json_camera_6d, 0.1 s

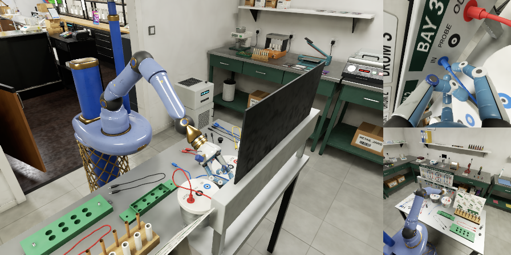R 133 178 838, 64 75 -19, -38 51 77, 26, tips 0 28 101, 15 9 146, -15 9 146. Base. Camera 794, 2 -86 -51
{"arm": {"position": [0.133, 0.178, 0.838], "rotation": [-0.674, 0.419, -0.609, -0.376, 0.515, 0.771], "gripper": 0.026, "thumb": [0.000, 0.028, 0.101], "index": [0.015, 0.009, 0.146], "middle": [-0.015, 0.009, 0.146]}, "base": [0.000, 0.000, 0.000]}

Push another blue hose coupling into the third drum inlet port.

{"arm": {"position": [0.129, 0.174, 0.840], "rotation": [-0.674, 0.419, -0.609, -0.376, 0.515, 0.771], "gripper": 0.026, "thumb": [0.000, 0.028, 0.102], "index": [0.015, 0.009, 0.147], "middle": [-0.015, 0.009, 0.146]}, "base": [0.000, 0.000, 0.000]}
